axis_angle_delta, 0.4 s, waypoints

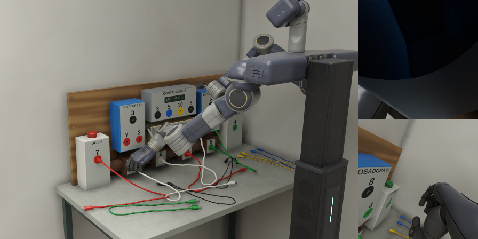R 494 -146 299, 33 -44 -83, 14 -85 50, 13, tips 17 27 106, 17 67 107, 6 43 74, -10 40 66, -21 39 59. L 617 322 39, 36 10 -93, 11 -99 -6, 0, tips 13 -38 104, 18 -61 108, 7 -45 63, -10 -43 56, -22 -42 50. Base. Camera -931 1292 769, 76 -60 -26, -62 -79 1

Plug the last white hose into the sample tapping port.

right position: 0.3 0.0 -0.1; rotation: -0.19 0.98 -0.05 0.1; gripper: 1.3; thumb: 0.0 0.0 0.0; index: 0.0 0.0 0.0; middle: 0.0 0.0 0.1; ring: 0.0 0.0 -0.1; little: 0.0 0.0 0.0
left position: 0.6 -0.1 0.1; rotation: 0.03 -0.20 -0.98 0.8; thumb: 0.3 -0.7 -0.3; index: 0.2 1.0 -0.4; middle: 0.0 0.0 0.0; ring: 0.0 0.0 0.0; little: 0.0 0.0 -0.1
base: 0.0 0.0 0.0
